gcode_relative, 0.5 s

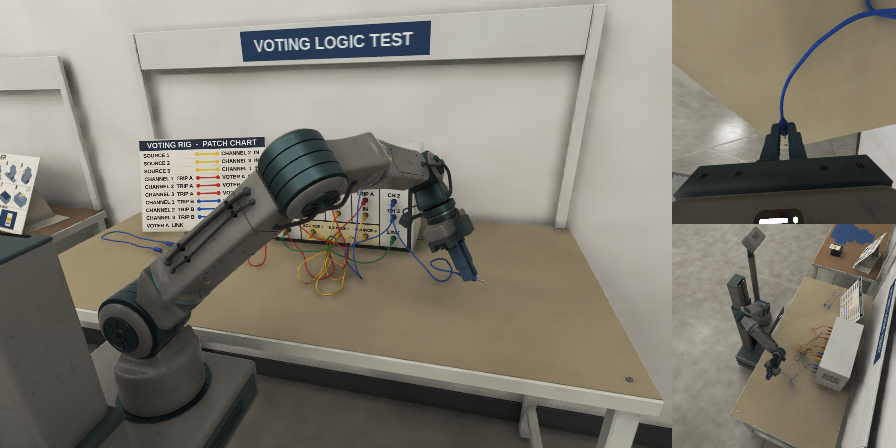R 370 -520 116, -17 -47 -87, 94 -34 0, 10. Base. Camera -413 -493 544, 88 28 -39, 29 -96 -4

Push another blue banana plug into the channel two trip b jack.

G91 G1 X50.6 Y103.1 Z33.7 A-0.2 B-0.1 C31.7 S0.1
